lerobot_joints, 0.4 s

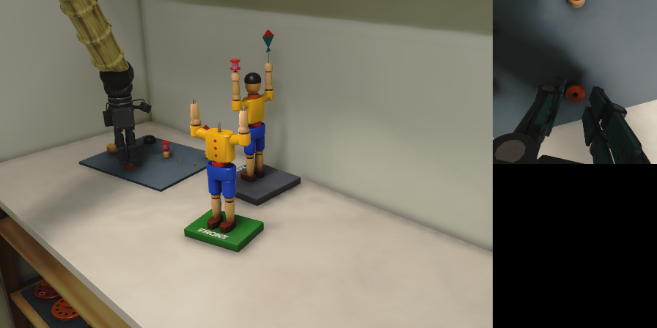R joints 127 0 15 90 -18 -39 63, 815 -86 49, 0 0 -100, -63 -78 0, 34. Torso joints 580. Base. Camera -173 -1106 598, 78 49 -39, 52 -85 -3
{"j1.pos": 126.7, "j2.pos": -0.3, "j3.pos": 14.8, "j4.pos": 89.8, "j5.pos": -18.5, "j6.pos": -39.4, "j7.pos": 62.8, "grip.pos": 30, "t1.pos": 580.4, "forward.pos": 0.0, "left.pos": 0.0, "turn_left.pos": 0.0}

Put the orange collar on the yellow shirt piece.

{"j1.pos": 125.6, "j2.pos": -0.5, "j3.pos": 14.5, "j4.pos": 89.5, "j5.pos": -18.5, "j6.pos": -38.5, "j7.pos": 62.7, "grip.pos": 30, "t1.pos": 580.3, "forward.pos": -0.1, "left.pos": 0.2, "turn_left.pos": 0.0}
